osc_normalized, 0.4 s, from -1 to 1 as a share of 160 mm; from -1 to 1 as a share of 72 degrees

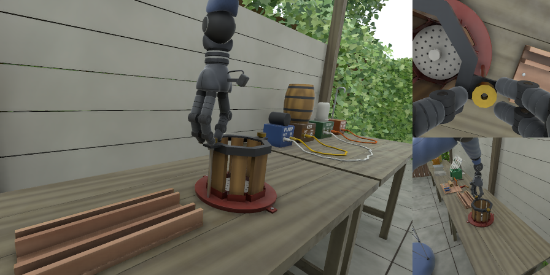R 550 -585 187, 0 0 -100, 34 94 0, 31, tips 0 -27 176, 15 26 178, -15 26 178. Base. Camera 409 -43 297, 27 -94 -20, -96 -29 6

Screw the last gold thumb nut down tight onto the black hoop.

[0.018, 0.014, 0.005, 0.002, 0.003, 0.577, 0.60, 0.000, 0.000, 0.000, 0.000, 0.000, 0.000, 0.000, 0.000, 0.000, 0.000, 0.000, 0.000]
